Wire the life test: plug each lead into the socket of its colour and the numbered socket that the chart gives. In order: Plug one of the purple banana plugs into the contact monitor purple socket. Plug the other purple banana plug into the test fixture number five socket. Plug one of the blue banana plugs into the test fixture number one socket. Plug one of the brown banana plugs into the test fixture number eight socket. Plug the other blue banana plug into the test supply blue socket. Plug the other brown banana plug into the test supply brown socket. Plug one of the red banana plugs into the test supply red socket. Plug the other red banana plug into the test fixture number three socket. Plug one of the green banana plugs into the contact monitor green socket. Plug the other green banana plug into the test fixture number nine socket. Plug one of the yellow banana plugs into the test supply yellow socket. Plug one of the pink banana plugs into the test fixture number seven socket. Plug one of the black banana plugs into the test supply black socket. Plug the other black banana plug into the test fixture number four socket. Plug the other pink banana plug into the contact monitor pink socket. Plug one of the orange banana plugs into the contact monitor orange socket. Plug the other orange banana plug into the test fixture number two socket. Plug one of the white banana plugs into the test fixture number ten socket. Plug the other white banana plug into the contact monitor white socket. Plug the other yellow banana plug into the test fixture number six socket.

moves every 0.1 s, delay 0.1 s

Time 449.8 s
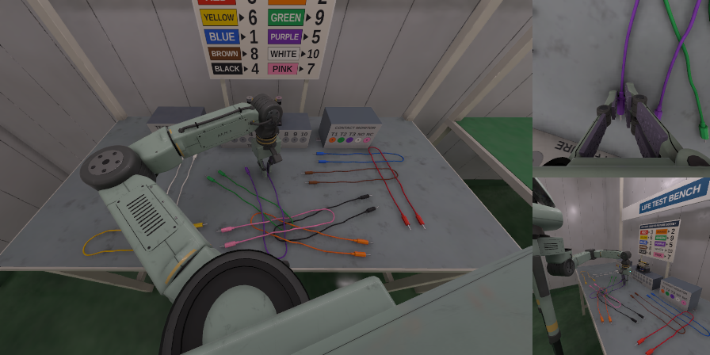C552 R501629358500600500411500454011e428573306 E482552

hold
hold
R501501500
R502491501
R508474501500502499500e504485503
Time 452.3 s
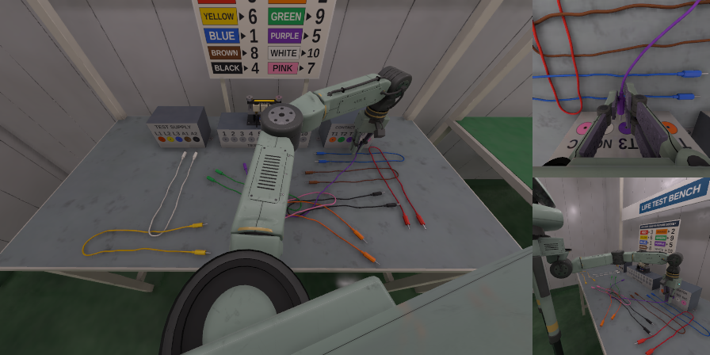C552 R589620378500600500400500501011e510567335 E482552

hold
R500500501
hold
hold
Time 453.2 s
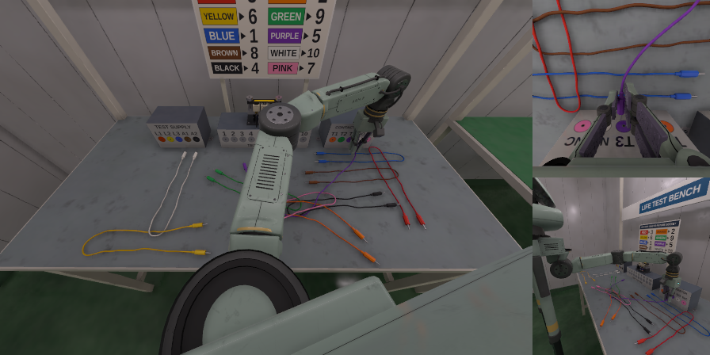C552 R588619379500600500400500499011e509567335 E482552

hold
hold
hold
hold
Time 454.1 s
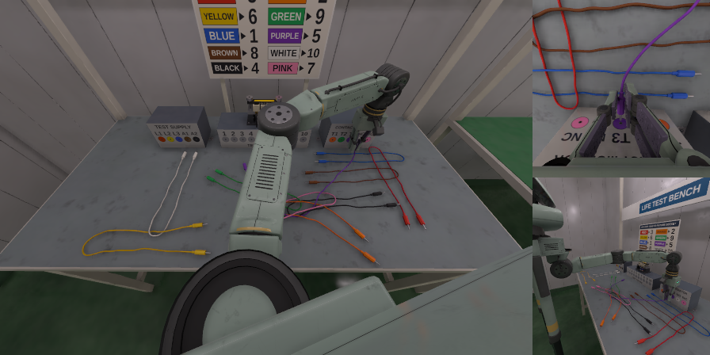C552 R587619380500600500400500497011e509567335 E482552

R500500506
R500500506
R500501507
R500501507
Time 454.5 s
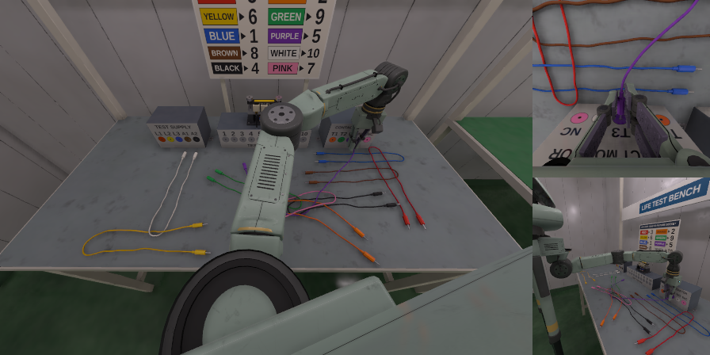C552 R587619382500600500400500497011e511567335 E482552

R500500508
R500500508
R500501509
R500501510
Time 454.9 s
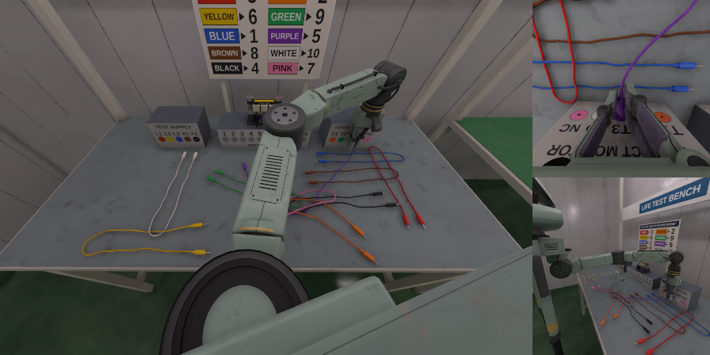C552 R587619384500600499400500497011e512567335 E482552

R500501512
R500501513
R500501513
R500501501500500500500
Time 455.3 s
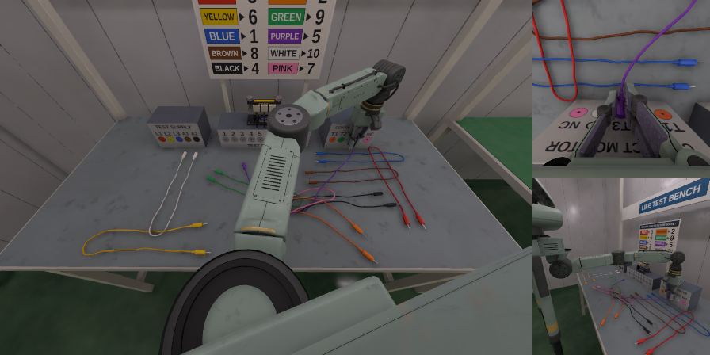C552 R587619385499600497400499497011e515568335 E482552

R500501500502500499500
hold
hold
hold
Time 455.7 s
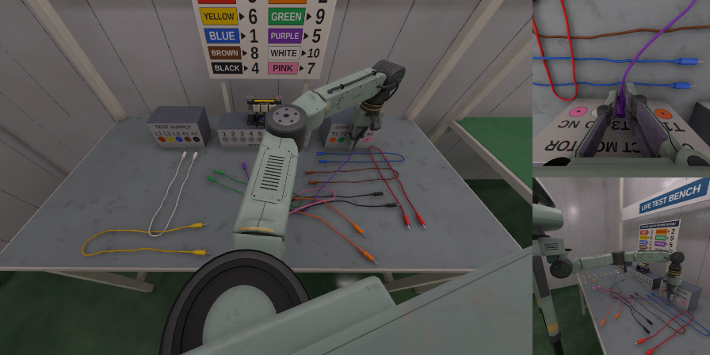C552 R587619385500600499400500497011e513567335 E482552

hold
R500500499502500500500
hold
R500500498
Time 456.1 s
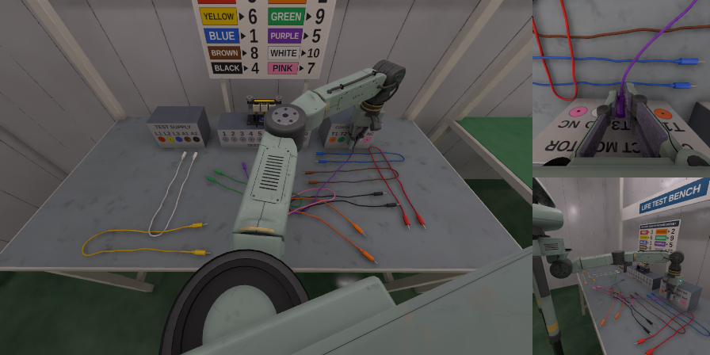C552 R587619385500600501400500497011e512567335 E482552

hold
hold
R500500499500500500512
hold
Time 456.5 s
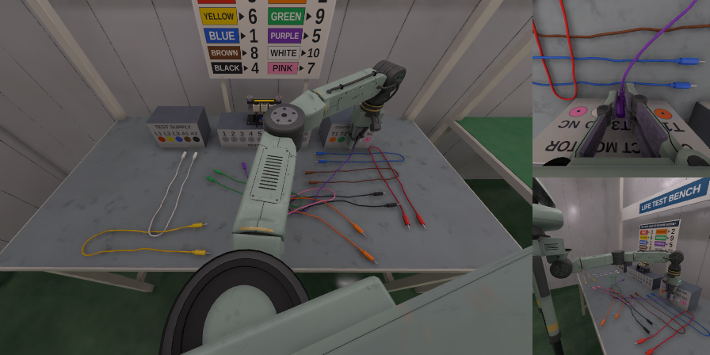C552 R587619385500600501400500497011e512567335 E482552

hold
hold
hold
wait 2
R500493496
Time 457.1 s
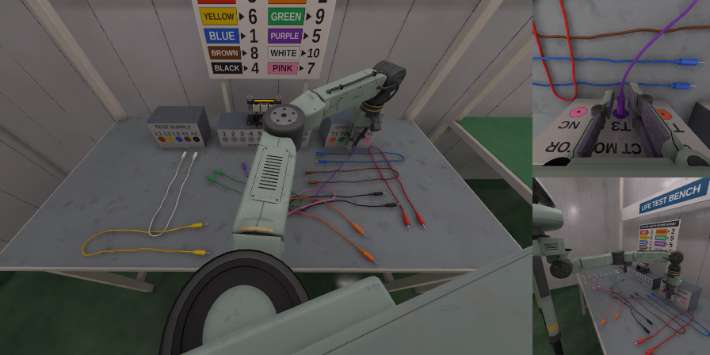C552 R587619385500600501400500497023e512567335 E482552

R499485490499500500513
R491477484499499500500
R479476480e470486502
R461483483499498500500e452488501
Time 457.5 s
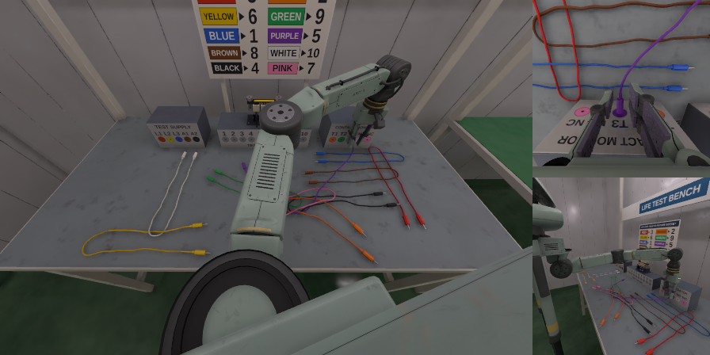C552 R585613381500600500400500497029e508565335 E482552

R444492487499497500500
R433499489499497500500
R430501489499497500500e432502491
R431502489499497500500e434501485
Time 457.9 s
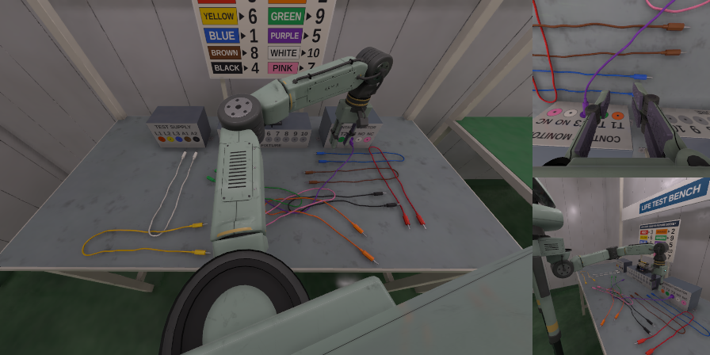C552 R565608374500600501400501493036e484562335 E482552

R430502489499497501500e436502480
R431501490499497501500e442503477
R431501490499497501500e444505473
R432502490499497500500e447505469
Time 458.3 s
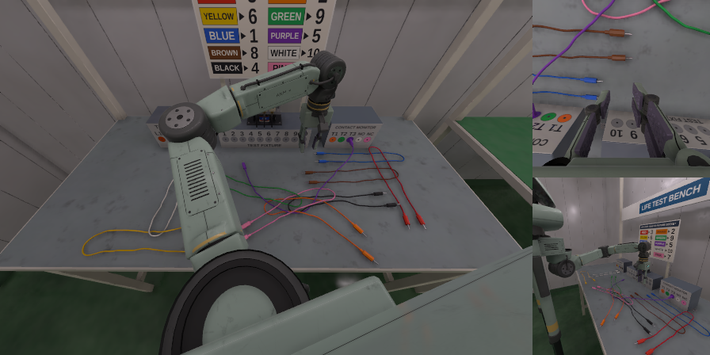C552 R532609369500600501401500488036e451564323 E482552

R432502490499497500500e450507466
R430504490499496500500e452507462
R433507490499494501500e458492458
R438512491499492501500e464492459
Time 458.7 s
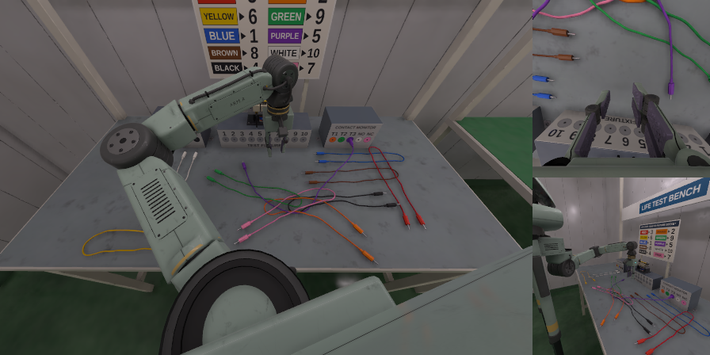C552 R506610365501600501401501484036e435566312 E482552

R447516492499490501500e471503465
R461516494499491500500e480508475
R477511496500494500500e489505485
R489505498
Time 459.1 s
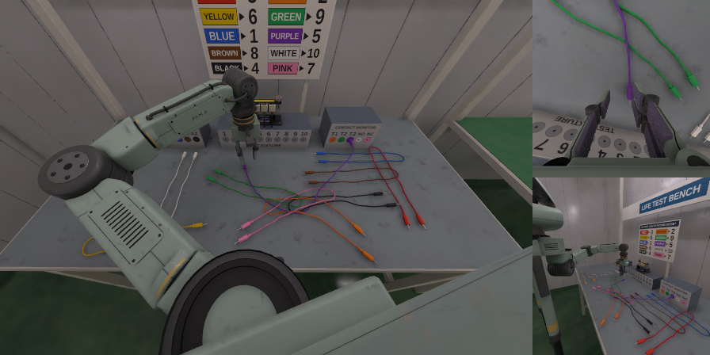C552 R484616362501600500404501471036e422566296 E482552

R497502500500499501500
hold
hold
hold
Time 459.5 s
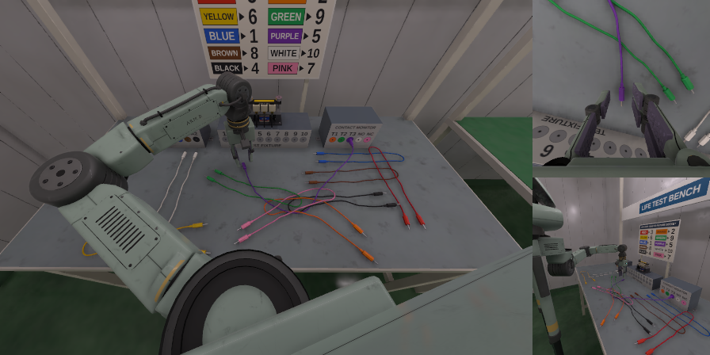C552 R481617361500600500405500469036e421566295 E482552

R500505500500500500491
R500511500
R500519499
R500523499
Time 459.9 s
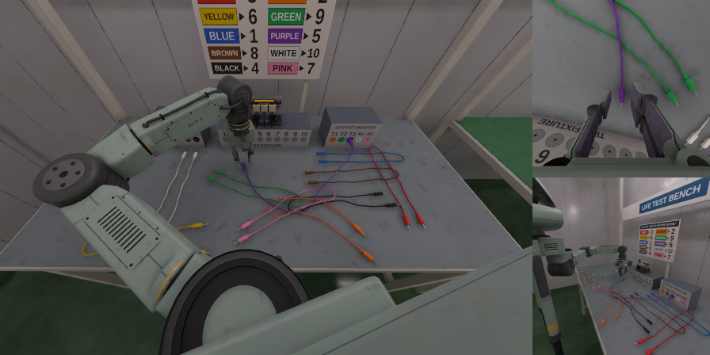C552 R481622361500600500405500469027e420569295 E482552

R500521499
R500514500
R500507500e500500500
hold
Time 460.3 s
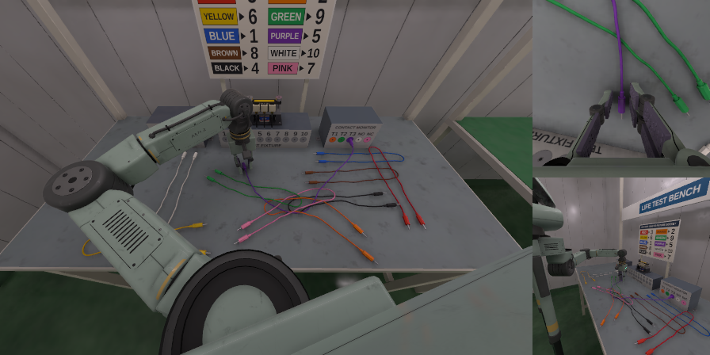C552 R481628361500600500405500469027e420572295 E482552

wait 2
R500500500
R500501500
R500503500
R500504500
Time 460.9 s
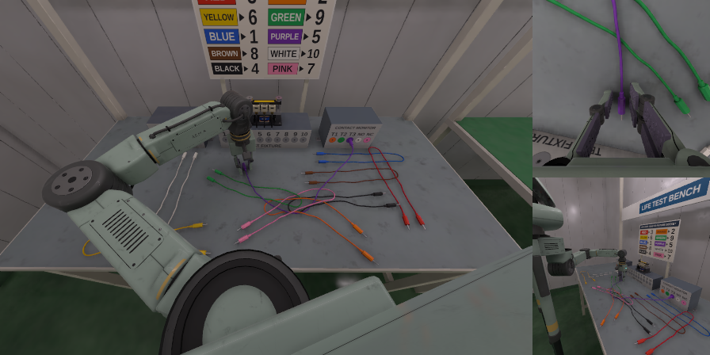C552 R481629361500600500405500469027e420572294 E482552

R500500500
hold
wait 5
R500499500
hold
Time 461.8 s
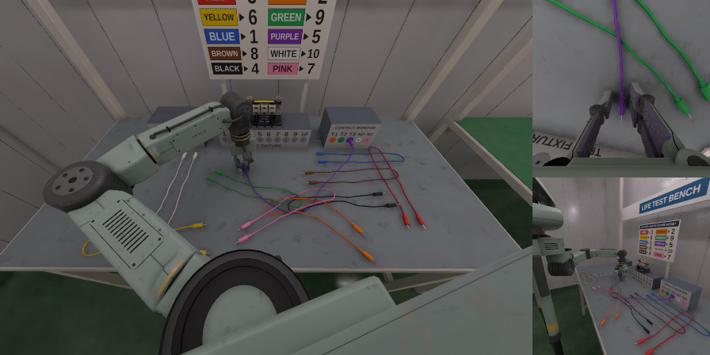C552 R481629361500600500405500469027e420572294 E482552

R500499500
hold
hold
R500500500500500500473
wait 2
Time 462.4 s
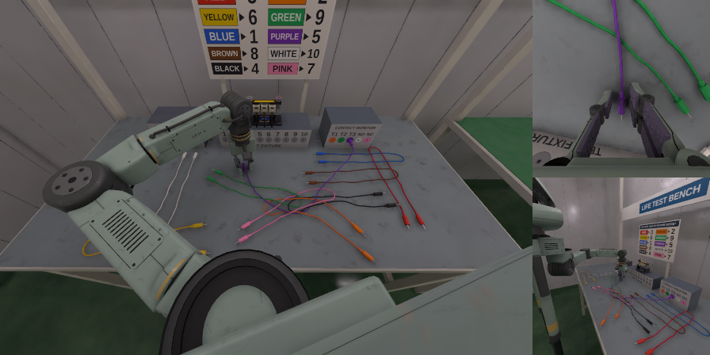C552 R481629361500600500405500469024e420572294 E482552

hold
hold
hold
hold
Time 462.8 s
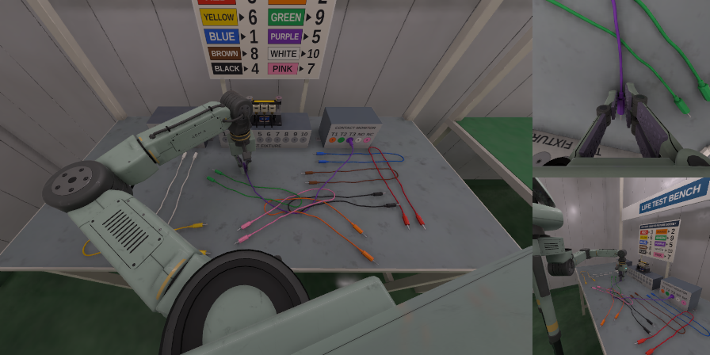C552 R481629361500600500405500469012e420572294 E482552

hold
hold
hold
R500491500
R501480501
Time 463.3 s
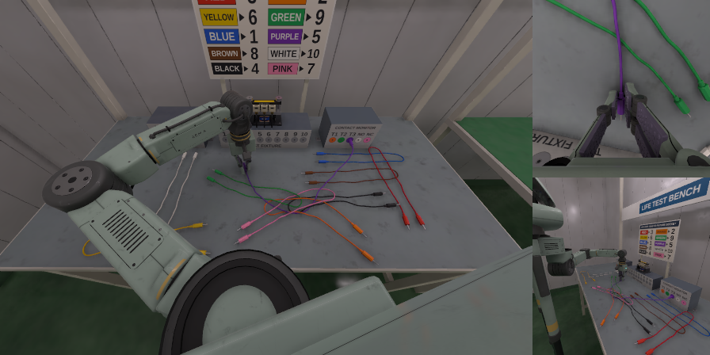C552 R481629361500600500405500469011e420572294 E482552

R505466503500504500500
R512458507500509500500e510479511
R523467515500515500500e518483522
R532483523501520500500e524490529
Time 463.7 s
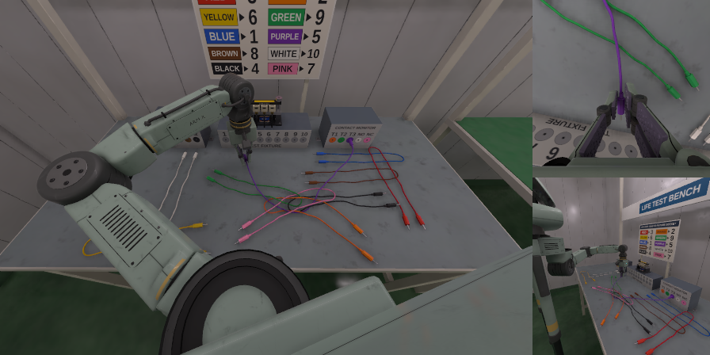C552 R483616362500600500403500475011e422566297 E482552

R528503529501517500500
R518515531501511500500
R509517526501506500500
R503515519
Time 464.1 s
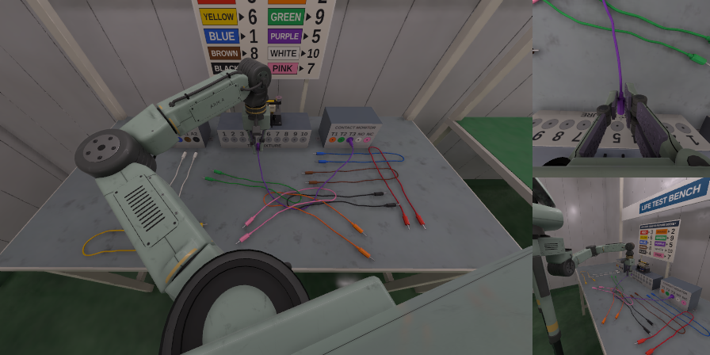C552 R494614373500600500400500498011e432565309 E482552

R500508509
hold
R499501500
hold
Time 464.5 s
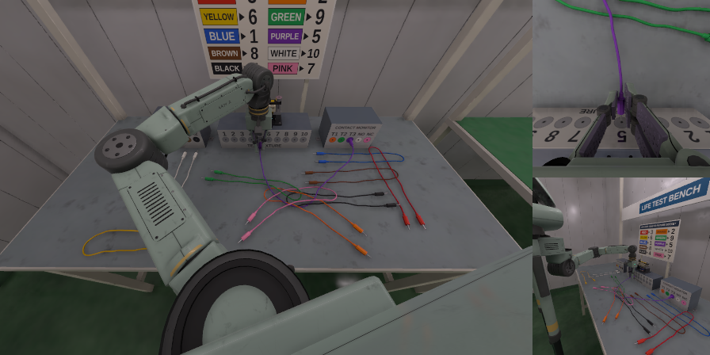C552 R495618379500600501400500500011e434568311 E482552

hold
hold
hold
hold
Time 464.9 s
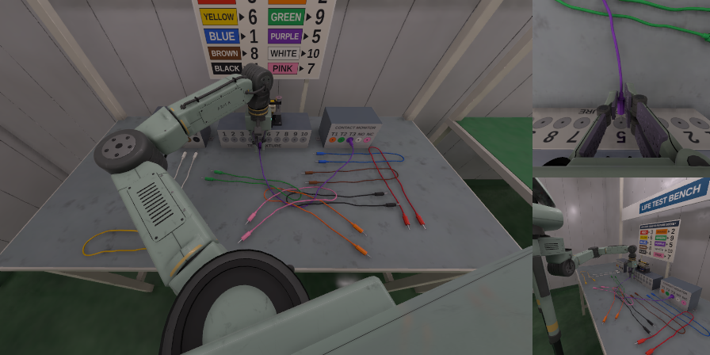C552 R495618379500600501400500500011e434568311 E482552

R500500501
R500500503500499500500
R500500505
R500500506
R500500506
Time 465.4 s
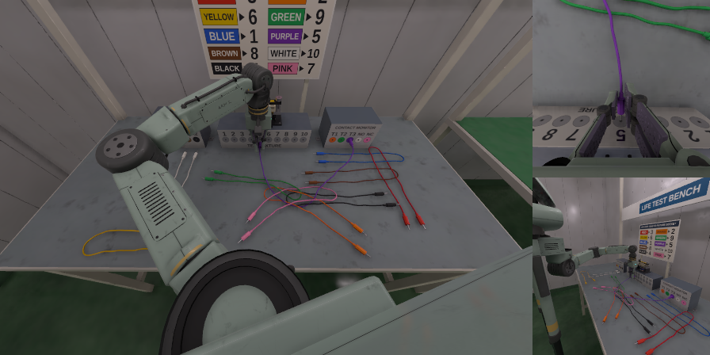C552 R495618380500600501400500499011e435568312 E482552

R500500506
R500500506
R500500507
R500500508
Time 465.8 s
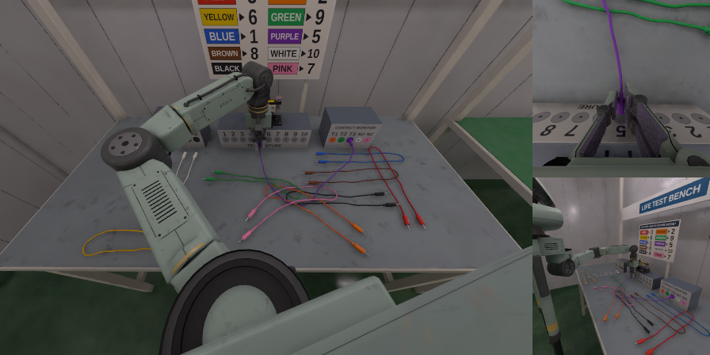C552 R495618382500600501400500499011e436568313 E482552

R500500508
R500500509
R499500510
R500500511
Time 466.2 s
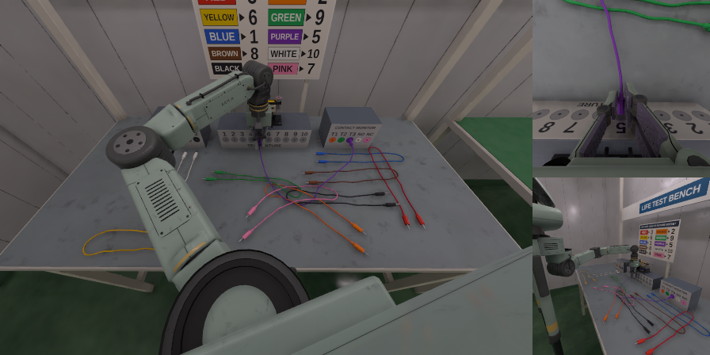C552 R495618384500600499400500499011e438568315 E482552

R500500512
R500500513
R499500514e503496502
R499500514
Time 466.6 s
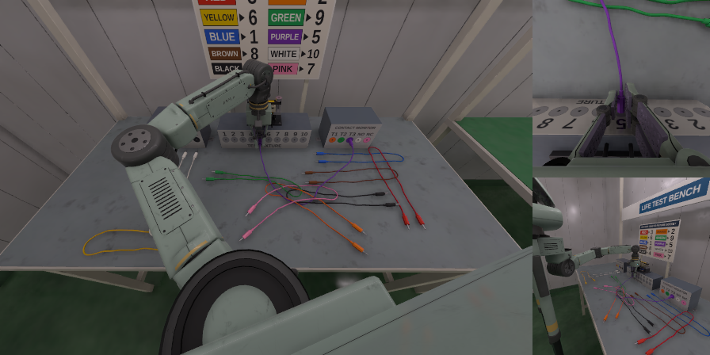C552 R495618386500600498400500499012e439568316 E482552

R499500514
R500501501500500500500
hold
hold
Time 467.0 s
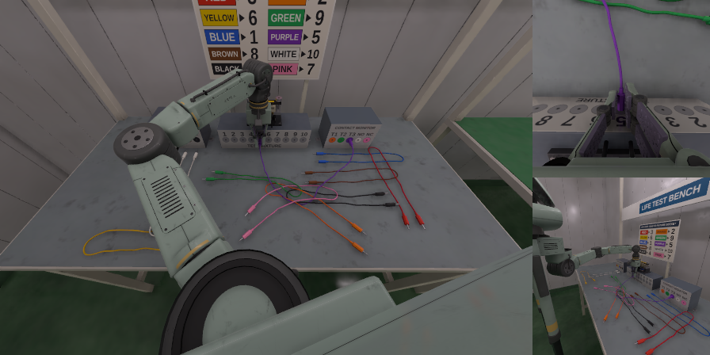C552 R495618386500600497400500499011e440568316 E482552

hold
hold
hold
R500501500
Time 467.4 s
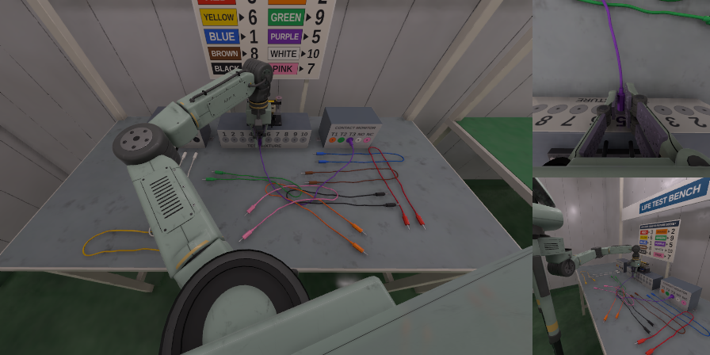C552 R495618386500600497400500499011e440568317 E482552

R500501499
hold
hold
R500501500500500500512
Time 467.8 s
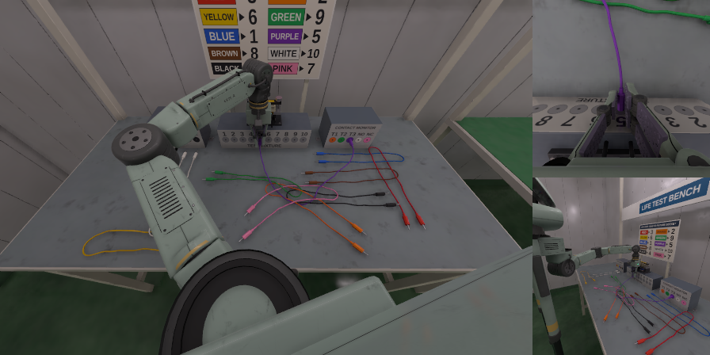C552 R495618386500600498400500499011e440568316 E482552

hold
hold
hold
hold
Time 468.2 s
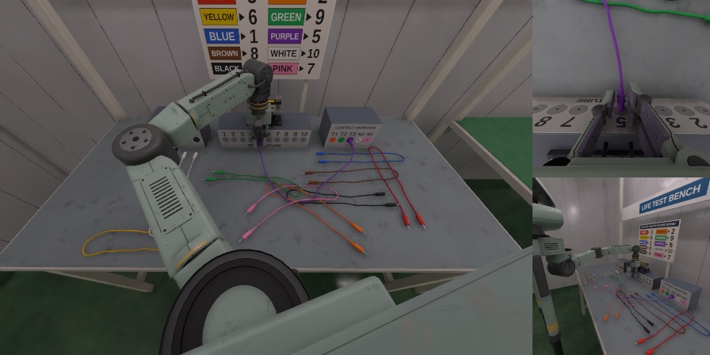C552 R495619386500600498400500499023e440568316 E482552

hold
hold
R500493496
R501486491501499500513
R506478485501496500500
